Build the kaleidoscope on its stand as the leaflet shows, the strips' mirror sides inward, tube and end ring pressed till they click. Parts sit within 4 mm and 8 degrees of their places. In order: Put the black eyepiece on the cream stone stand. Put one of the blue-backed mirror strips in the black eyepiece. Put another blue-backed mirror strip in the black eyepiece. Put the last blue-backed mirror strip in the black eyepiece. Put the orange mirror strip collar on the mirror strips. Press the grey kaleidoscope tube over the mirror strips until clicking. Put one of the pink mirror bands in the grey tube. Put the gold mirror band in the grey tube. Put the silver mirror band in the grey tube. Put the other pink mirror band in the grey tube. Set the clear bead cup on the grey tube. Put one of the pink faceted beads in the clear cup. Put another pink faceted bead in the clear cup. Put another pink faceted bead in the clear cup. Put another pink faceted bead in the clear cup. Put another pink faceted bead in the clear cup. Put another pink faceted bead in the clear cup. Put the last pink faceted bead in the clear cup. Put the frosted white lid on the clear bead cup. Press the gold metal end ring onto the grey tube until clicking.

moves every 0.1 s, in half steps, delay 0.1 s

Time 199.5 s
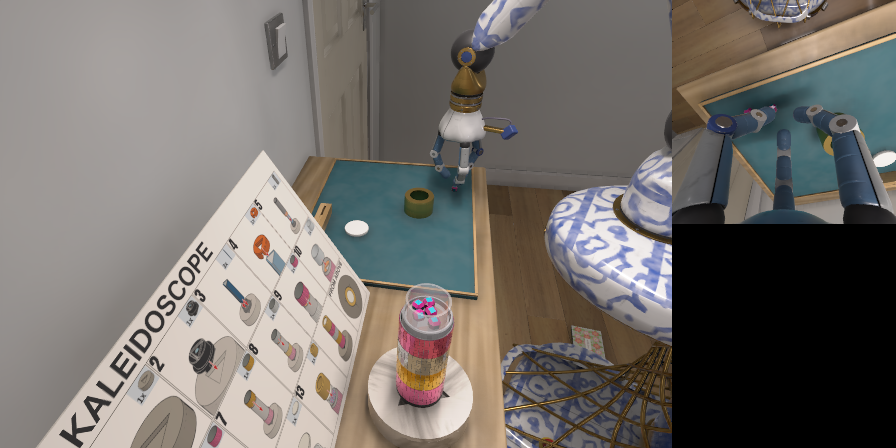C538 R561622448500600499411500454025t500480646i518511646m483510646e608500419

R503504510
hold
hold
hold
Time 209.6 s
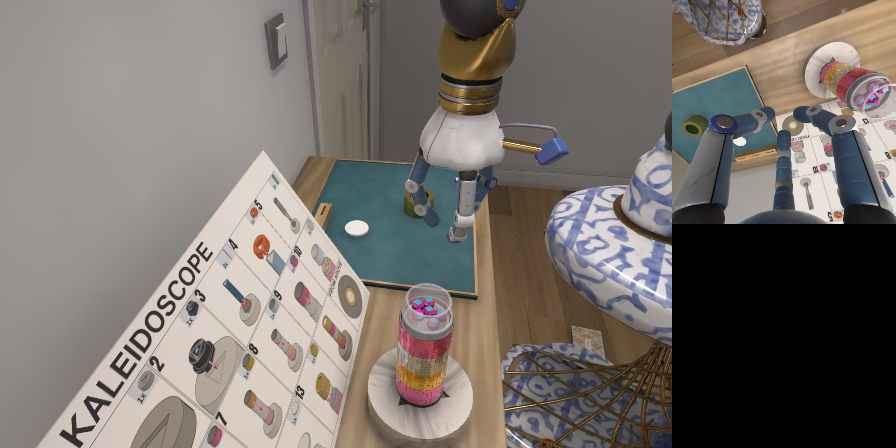C538 R533583359499600499412499452026t500480647i518511647m482511646e605499392

R532538602501496498500
R533538600
R531538600502496501500
R530538602
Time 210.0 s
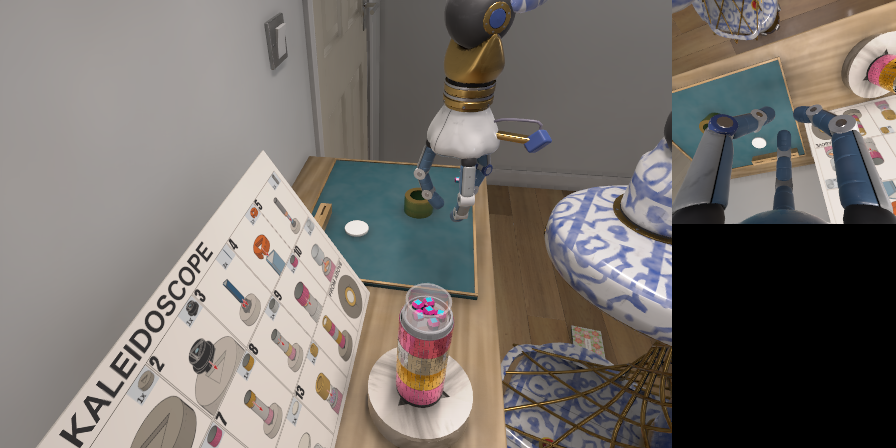C538 R540592380500600499414500449026t500480647i518511647m482511646e613496397

R530538602503496499500
R533540600
R533540600500498500500
R531538600500496500500
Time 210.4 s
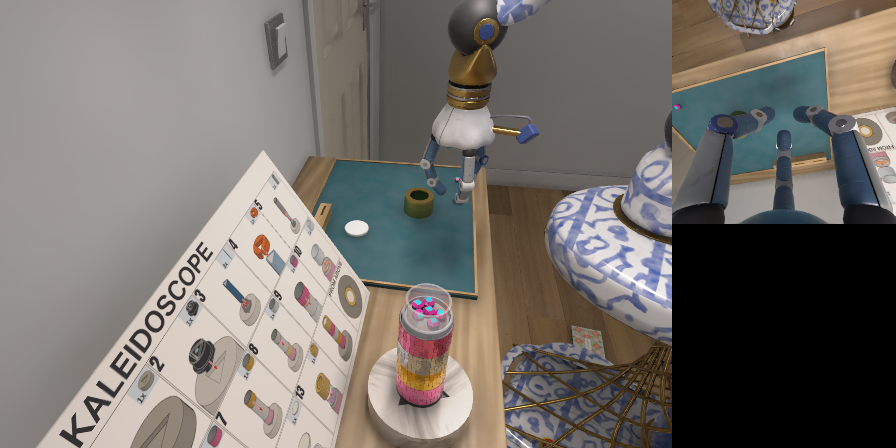C538 R547600402500600500415500447026t500480647i518511647m482511646e616495401

R530538602
R530540602503496499500
R533540600
R532538602502498501500
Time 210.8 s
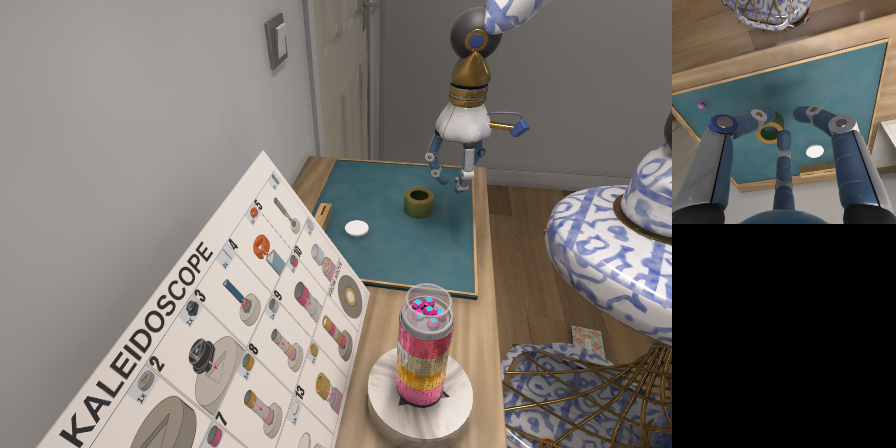C538 R553608423500600499417500445026t500480647i518511647m482511646e615495407

R533538600502498501500
R533538600502496501500
R530538597
R527536592502498501500
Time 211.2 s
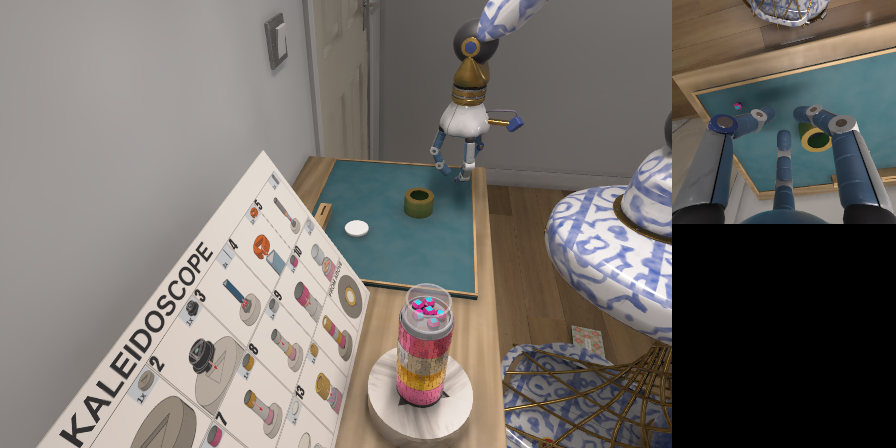C538 R560617444500600499418499443026t500480647i518511647m482511646e611498415

R522528576
R517520555503498499500
R509510529
hold
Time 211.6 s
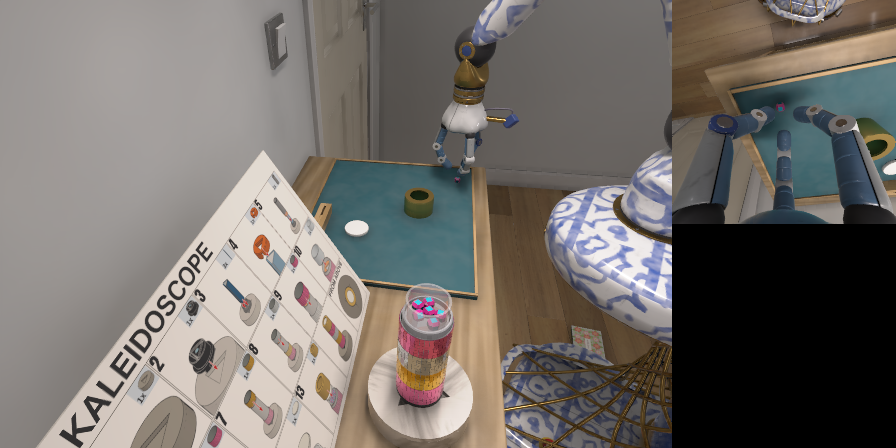C538 R565623460500600499419500442026t500480647i518511647m482511646e608501424

hold
hold
R500500500
hold
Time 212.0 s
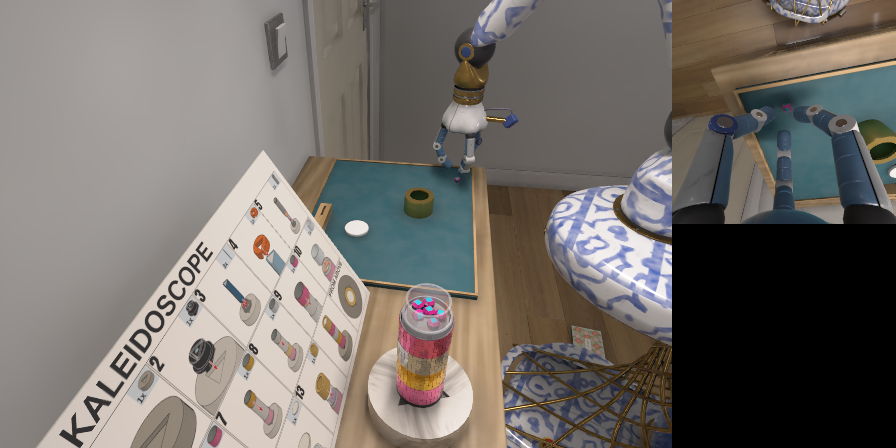C538 R565623461500600500419500441026t500480647i518511647m482511646e608501424

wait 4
R499512496
R501524492
R501528492
R501524496
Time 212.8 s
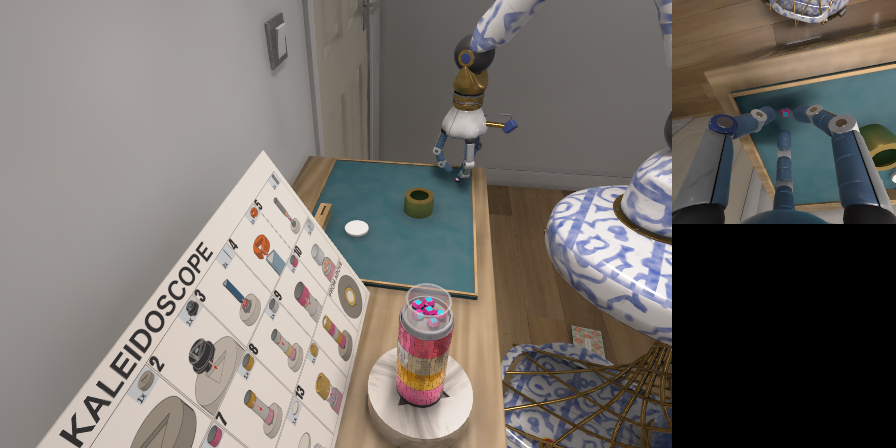C538 R566627460501600500419500442026t500480647i518511647m482511646e607502425

R500522500
R500520500
R500512500
hold
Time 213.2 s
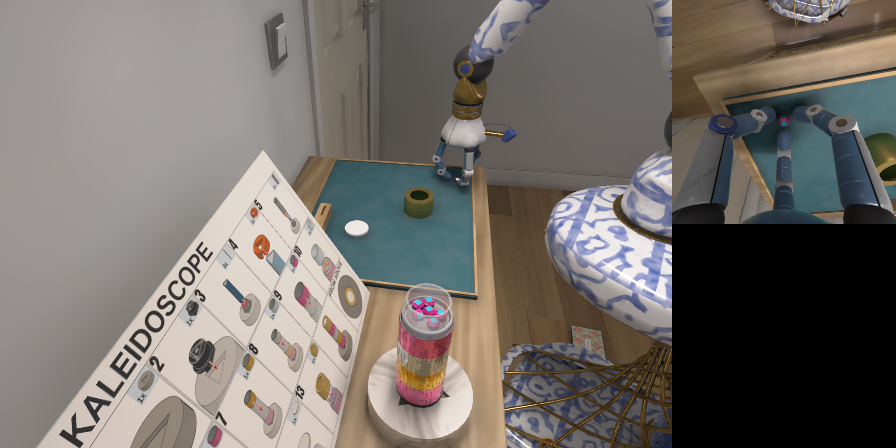C538 R566631460500600500419500442025t500480647i518511646m482511646e604504427

hold
R500502500t500505500i496497500m503498500
R500500500
Rt500505500m503498500
R498500499t500505500i496498500m504498500
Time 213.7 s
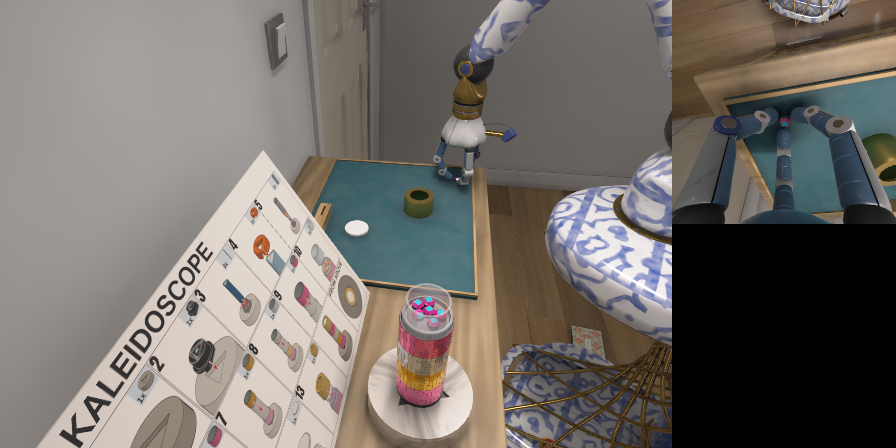C538 R566631460501600500419500441018t500484647i515509647m484509646e604504427

Rt500505500i496498500
Rt500505500i496498500m504498500
Rt500505500i496498500m504498500
Rt500502499i498499499m501499499
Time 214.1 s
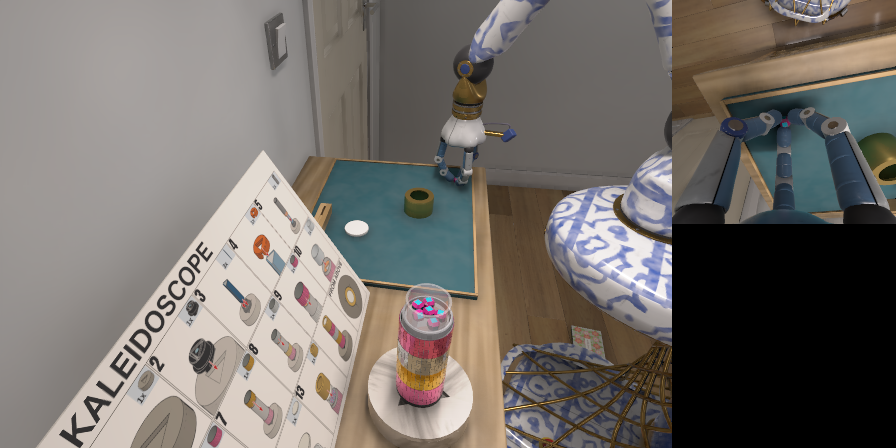C538 R565630459500600500419500441011t500489647i512507647m487508647e604504427

Rt500504497i494496496m505497496
Rt500507495i490494493m509494494
Rt500509495i489494493m511494494
Rt500508496i490494495
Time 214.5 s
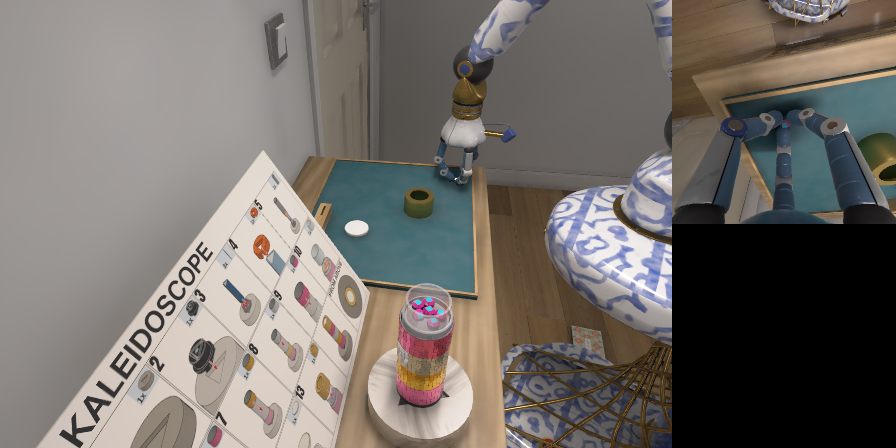C538 R565631459500600500419500441008t500490646i510506646m488507646e604504427

Ri491494495
hold
R500496500
R499486497
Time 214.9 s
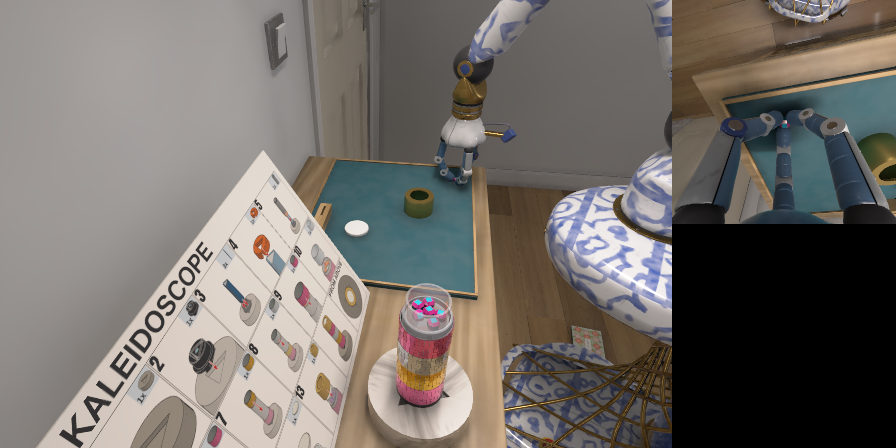C538 R565631459500600500419500441008t500490646i510506646m488507646e604504427

R497472490
R489462471
R480458448
R471454426
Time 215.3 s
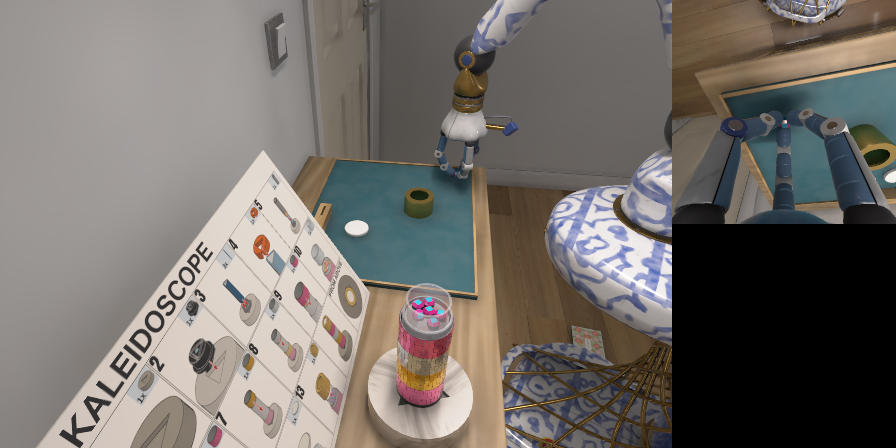C538 R564625455500600500419500441008t500490646i510506646m488507646e607502423

R466452414
R465454407
R463456406
R461456406
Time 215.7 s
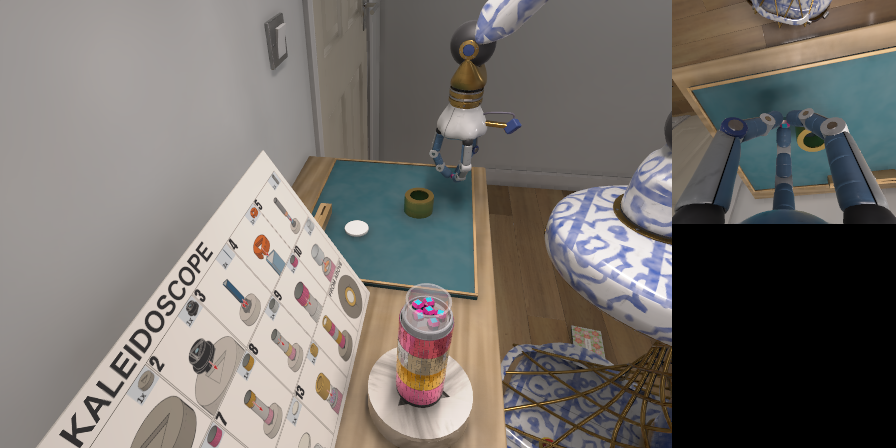C538 R557615438500600501419501442008t500490646i510506646m488507646e611497413

R461456406497500501500
R463458405
R463458406
R463458406
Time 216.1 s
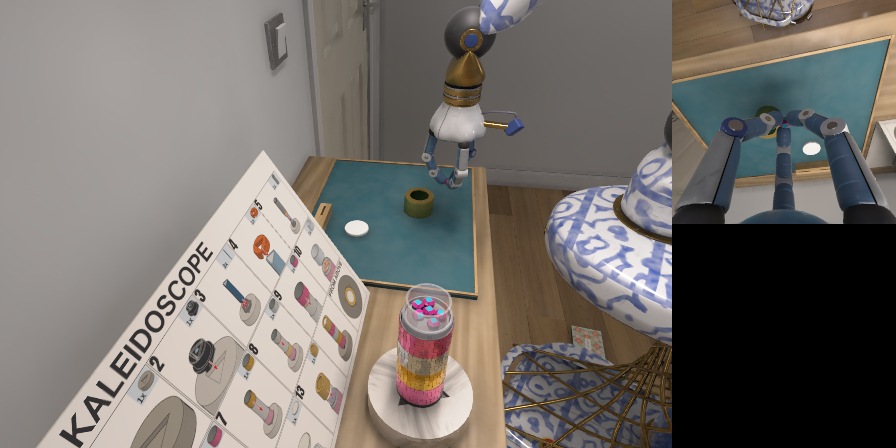C538 R549606418500600501419500442008t500490646i510506646m488507646e614495406

R463456406
R463456406
R461458406
R461458406
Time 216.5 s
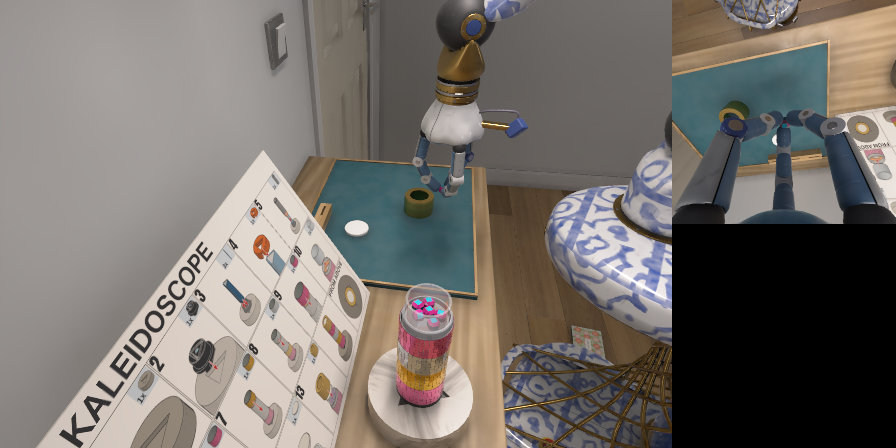C538 R541596398500600501419500442008t500490646i510506646m488507646e613495402

R463458405
R463458406e473510474
R463458406
R463456406
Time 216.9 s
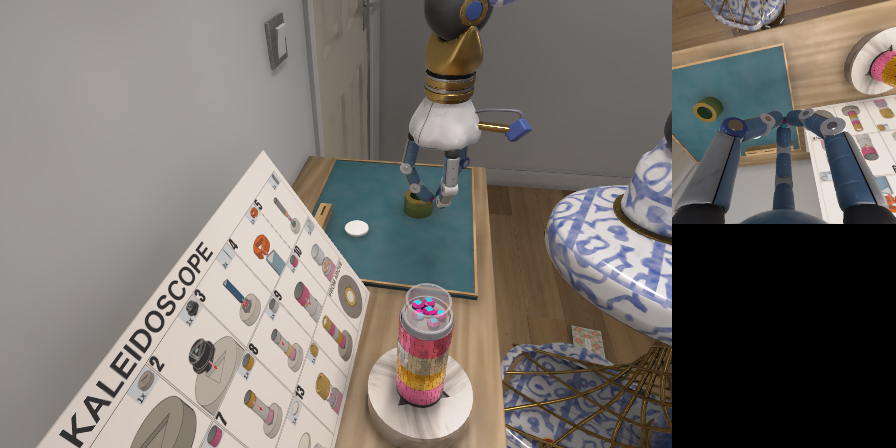C538 R533588379500600501419500442008t500490646i510506646m488507646e608497397

R465456407
R465458407
R463460406
R461464406
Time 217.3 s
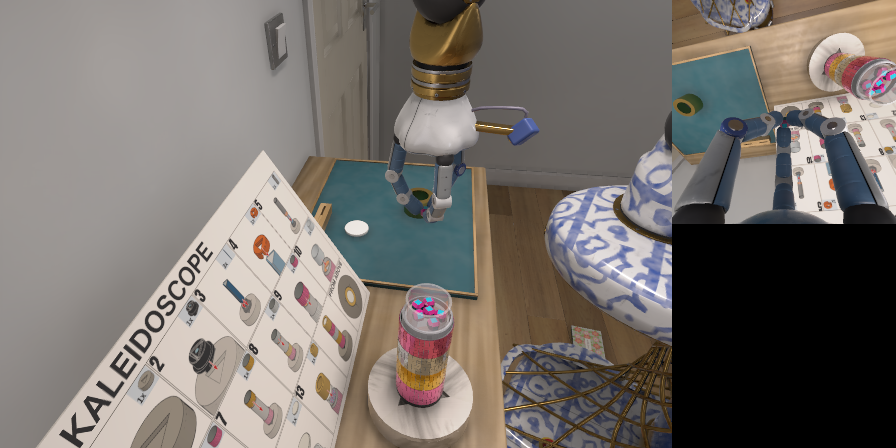C538 R525578359500600501419500442008t500490646i510506646m488507646e600501391

R462470404
R463486406
R465506413i492493495m511496495
R474526440
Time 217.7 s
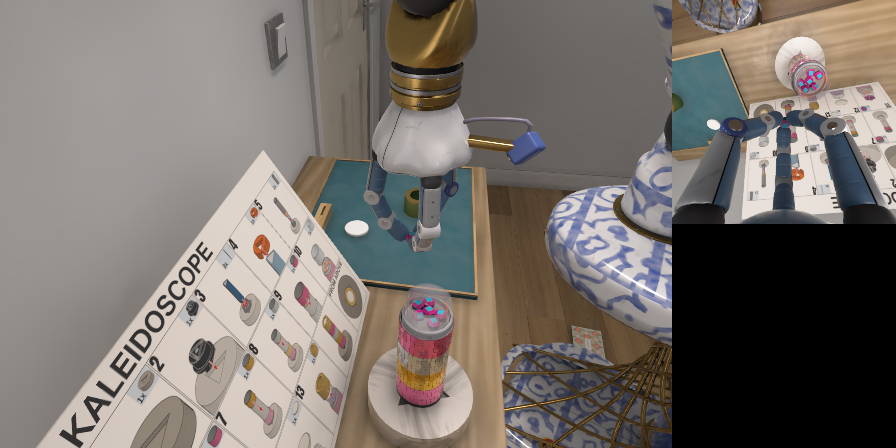C538 R517573339500600501419500442008t500490646i510506646m488507646e589510381

R485536469
R496526492
Rt499506497i493495496m509496496
Rt499505498i494496497m507497497
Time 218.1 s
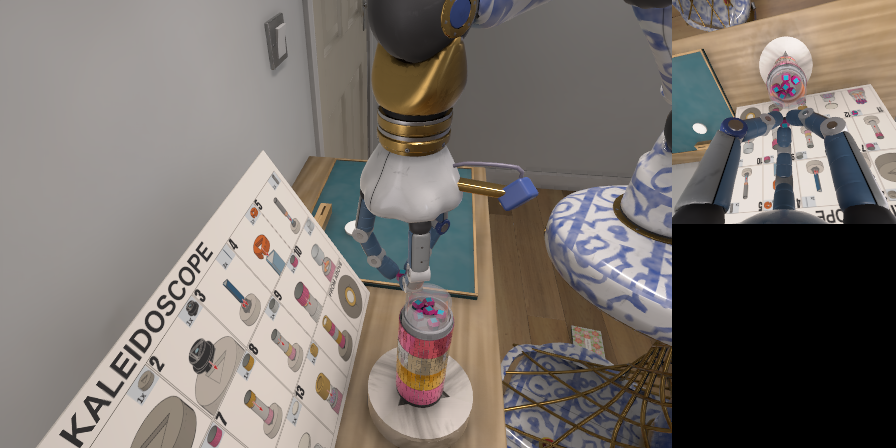C538 R514579333500600500419500442008t500490646i511506646m488507646e583516376

hold
hold
hold
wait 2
R512500496
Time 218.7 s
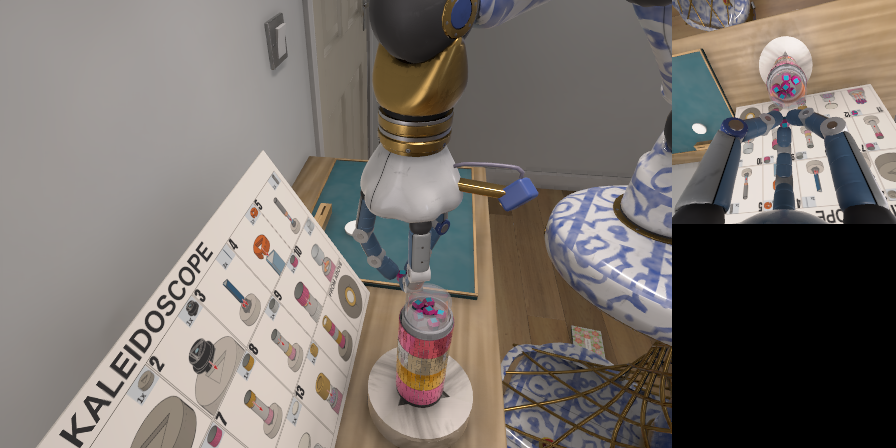C538 R514579333500600500419500442009t500489646i511506646m488507646e584516376

R526502492
R537504492
R537506492
R530510492
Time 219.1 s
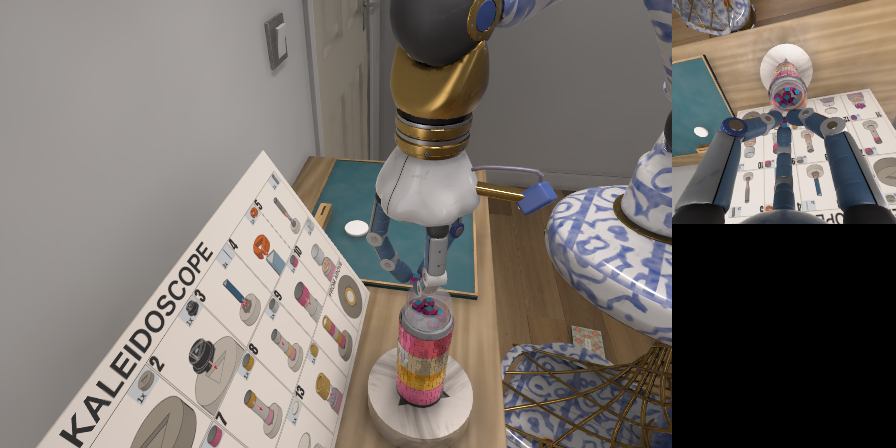C538 R519580332499600500419500442009t500489646i511506646m488507646e587513377

R523514493
R514510496
R504504499
hold
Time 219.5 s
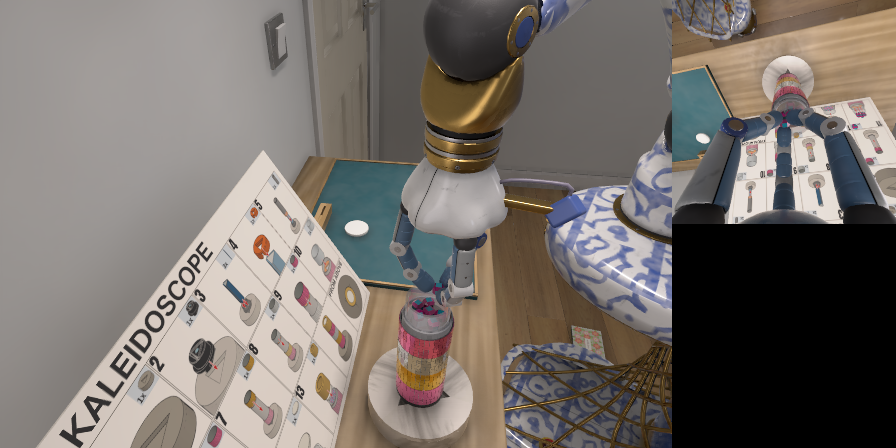C538 R524582330499600500419500442009t500489646i511506646m488507646e590510377

hold
Rt500503498i497498498m504498498
Rt500499500i499500500m501500500
Ri501500500m499501500
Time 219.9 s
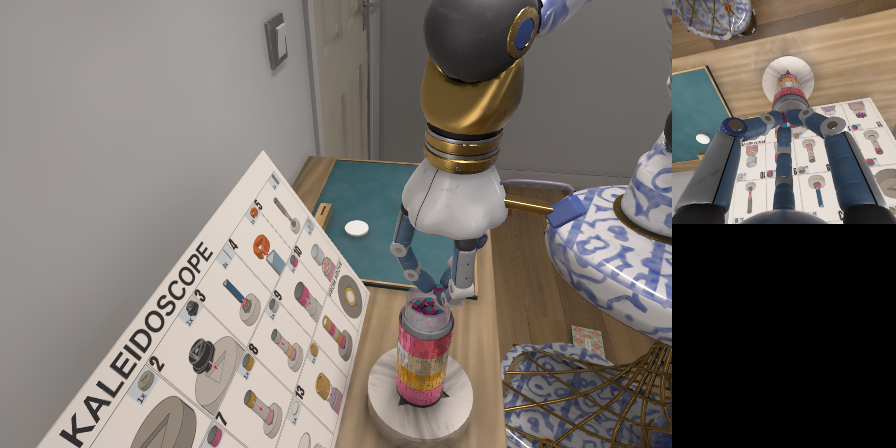C538 R524582330500600500419500442009t500489646i511506646m488507646e590510377

Rt500499500i501501500m498501500
Rt500498500i502501500
Rt500497500i503501500m498501500
Rt500493500i505503500m495503500
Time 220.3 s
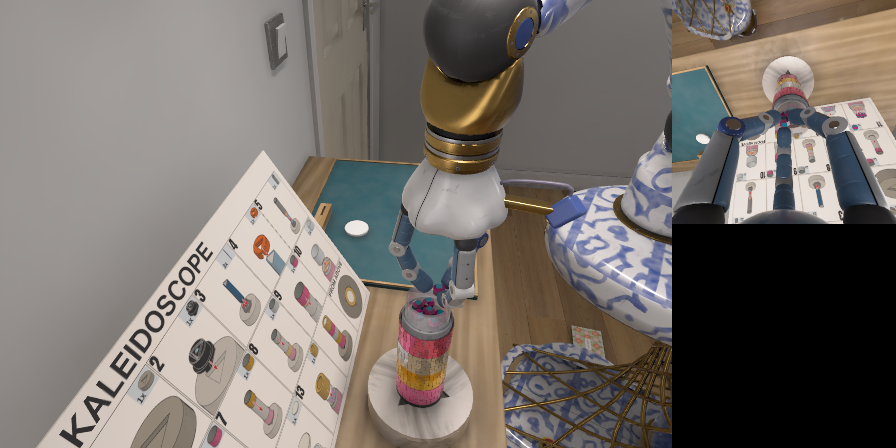C538 R524582330500600500419500442013t500487647i513507646m486508646e590510377

Rm496502500
Rt500495500m498501500
Rt500498500
hold
hold
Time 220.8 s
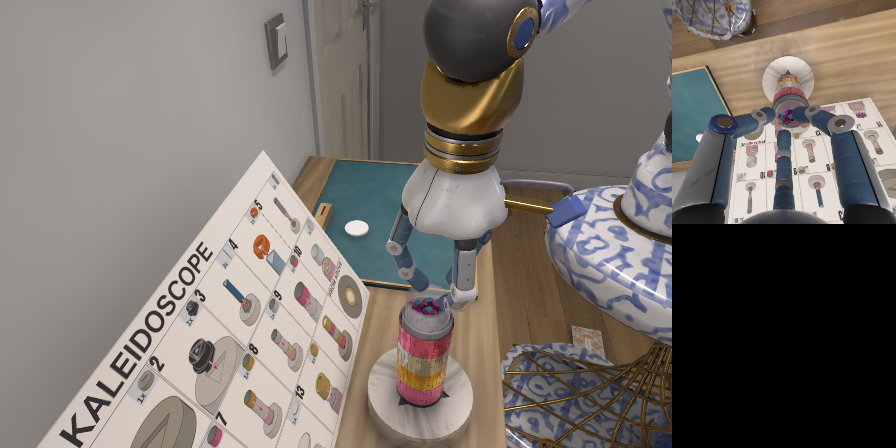C538 R524582330500600500419500442024t500480647i518510646m483510646e590510377

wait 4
R500486500
R500474500
R500478500
hold
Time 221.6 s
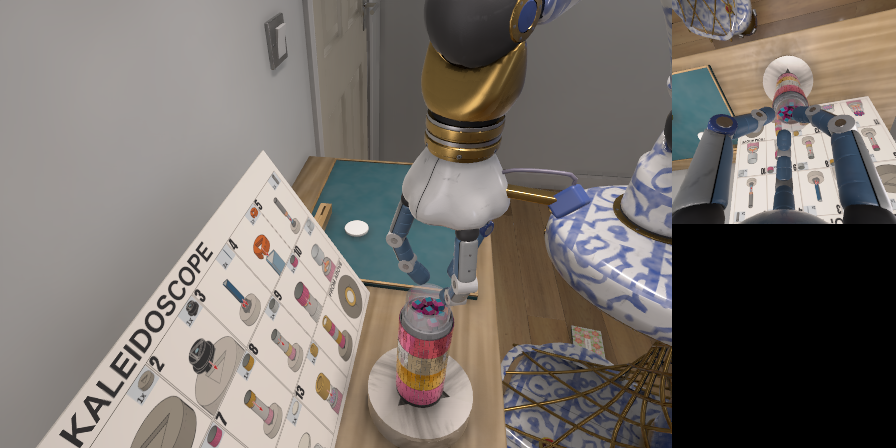C538 R524579330499600500419500442024t500480647i518510646m483510646e590510377

hold
hold
Rt500497501i503502501m497501501
Rt500482505i515509505m484509505
Rt500461505i534520505m465520505
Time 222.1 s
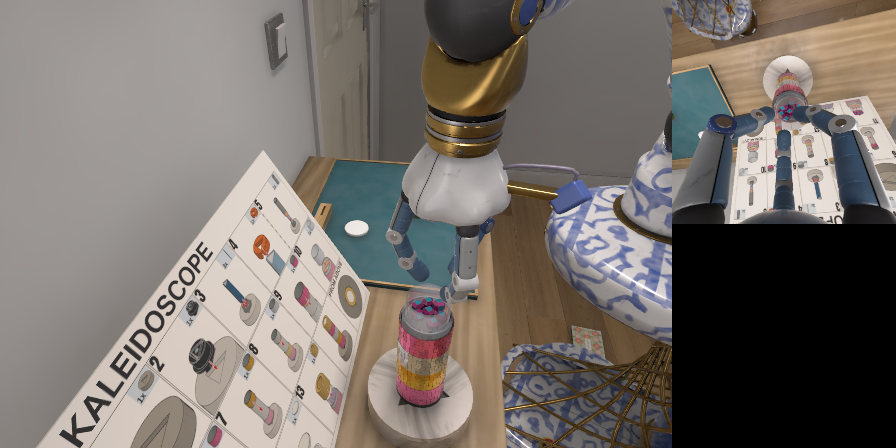C538 R524579330500600500419500442028t500478647i519511647m481511647e590510377

Rt500451500i545526500m455526500
Rt500457495i538523495m462522495
hold
hold
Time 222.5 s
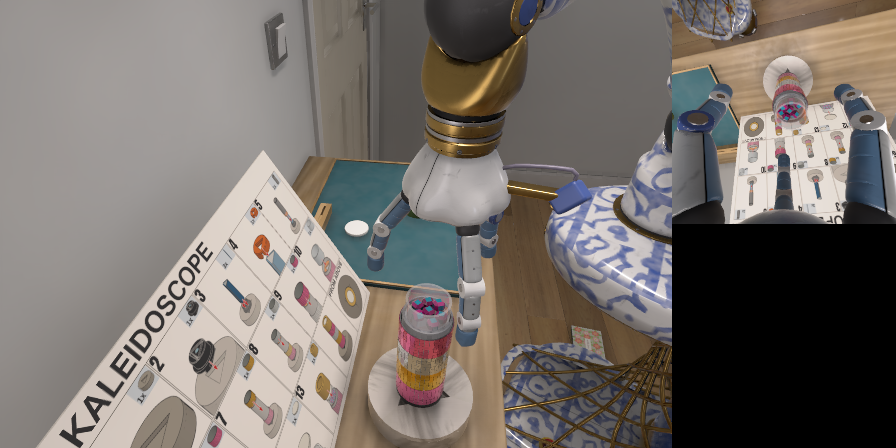C538 R524579330500600500419500442135t500423649i565538649m435538649e590510377

hold
hold
Ri501500500
R500490506t500509500i496497500m505497500
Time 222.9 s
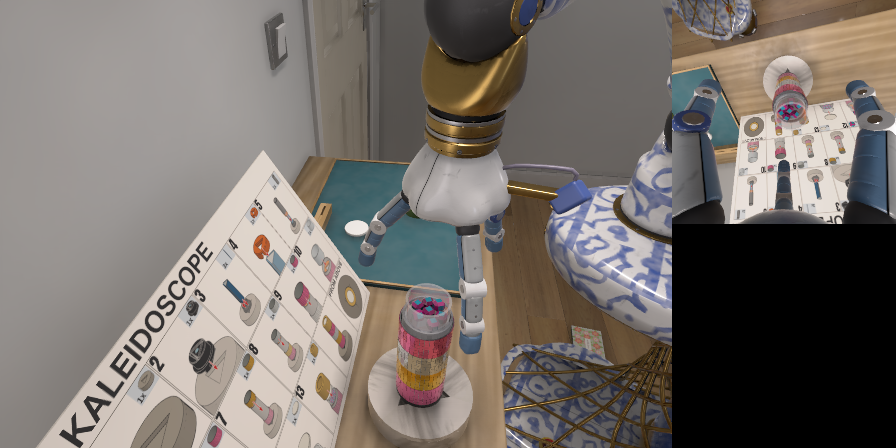C538 R524579330500600500419500442142t500418647i570541647m429541646e590510377

R498474518500504500500t500513500i490494500m510494500
R493470544500510500500t500511500i490494500m510494500
R486484578500514500500t500508500i491495500m510494500
R480506599501516498500t500506500i491495500m510494500
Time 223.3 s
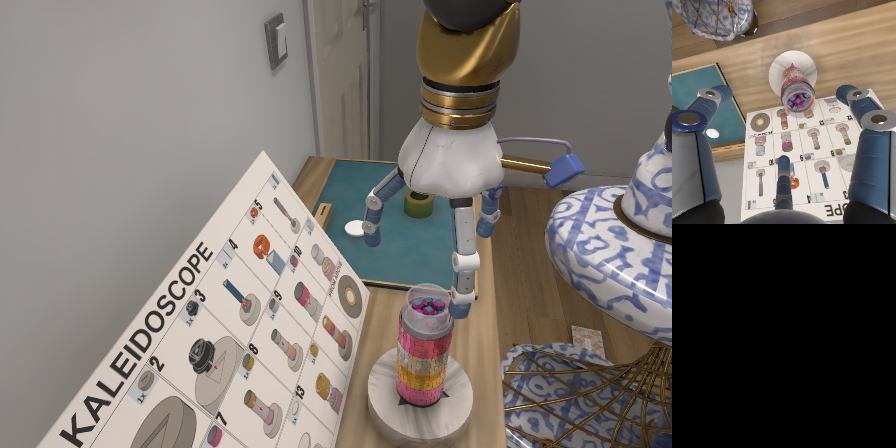C538 R523574337499600500416500446123t500430647i560535647m440535647e591509379

R478520607501520498500t500505500i491495500m510494500
R478530607500522500500t500505500i491495500m510494500
R480534607500522500500t500506500i491494500m510494500
R480536605500522500500t500508500i491494500m510494500
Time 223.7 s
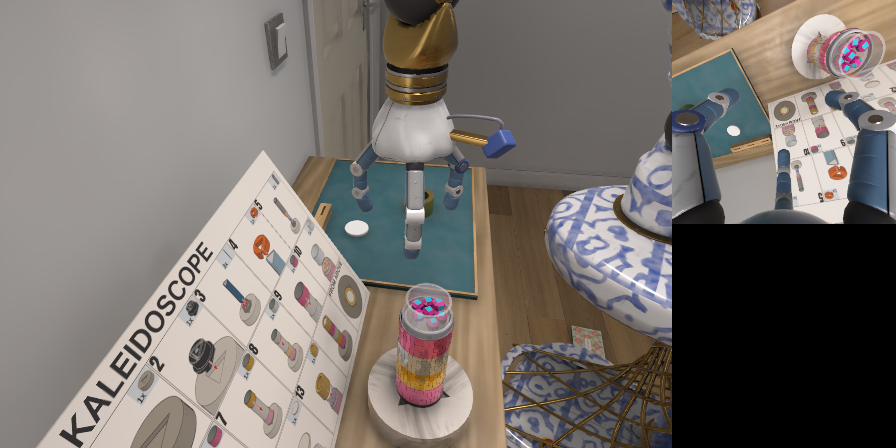C538 R518579359500600500409500458101t500438647i550529647m452528647e593505388

R480536605500522500500t500508499i491494499m510494497
R480538605502522501500t500508499i490494496m510494493
R480538605502522501500t500508500i489494492m509495491
R478538605500524500500t500509500i493497494m505498494
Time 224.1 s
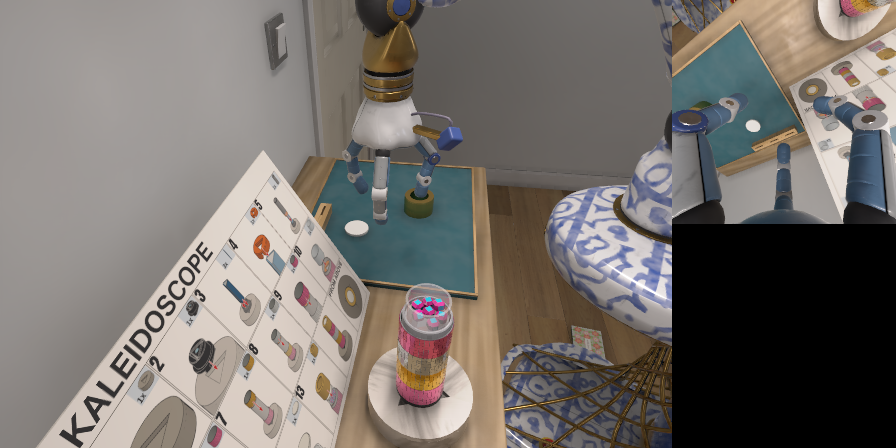C538 R514587381500600500404500473074t500448646i538521644m465520642e592505395

R478538605500524500500t500511495i495498494m503499496
R480542601502522501500t500512491
R483550598502522501500t500506497i497498497m503498498
R482560593502522501500t500503502i494496497m506497498
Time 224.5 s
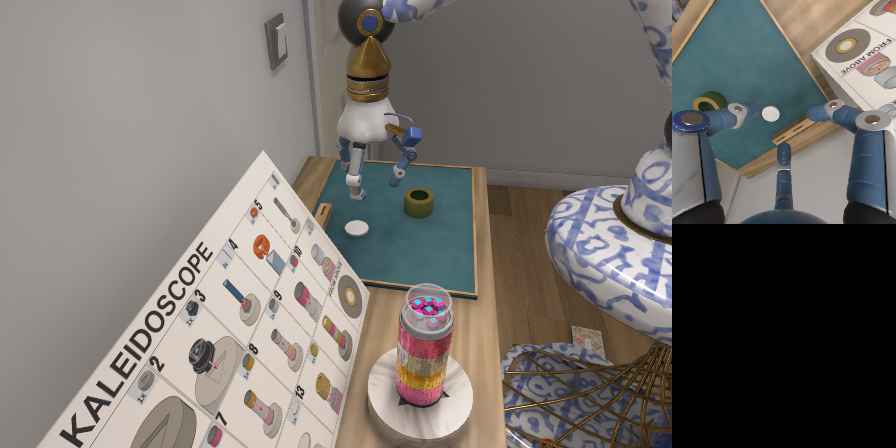C538 R510596402500600500401500490056t500462640i531518637m470518637e588508402

R483572585500522500500t500501499i501500500m499500501
R487582567499520502500t500502497i500499500m499500500
R491590550501518503500t500504497i498499499m502499499
R495584532502516501500t500500497i502501500m498501500
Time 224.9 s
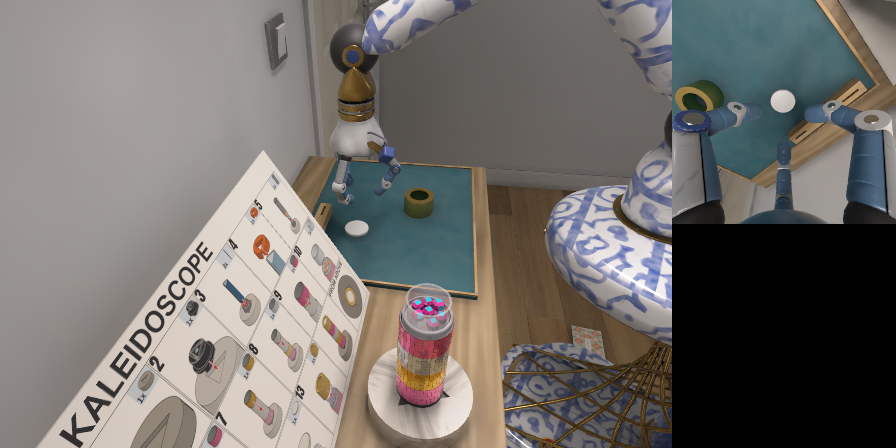C538 R507612419500600499400501505052t500464639i529516636m471517636e581515408

R497570516502512501500t500500498
R498544506501508503500t500499498i503502501
R500518500
R500504500500500500500
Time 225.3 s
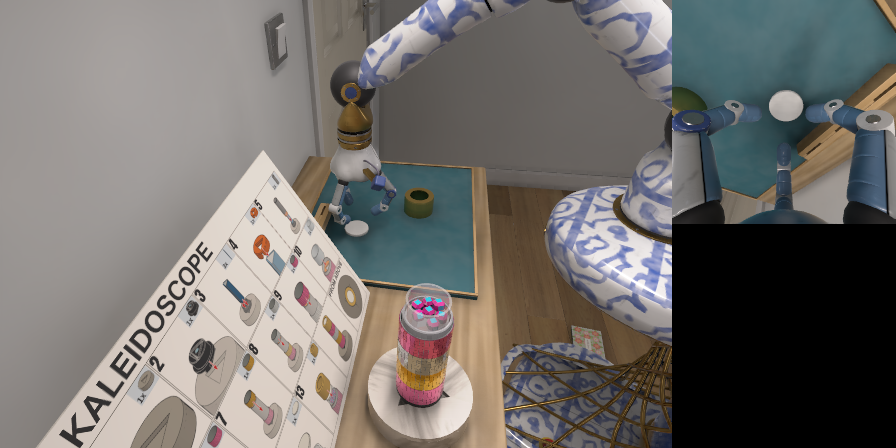C538 R506624422500600500401500513054t500465637i530517636m470517636e576520410

hold
hold
hold
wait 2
R499516496
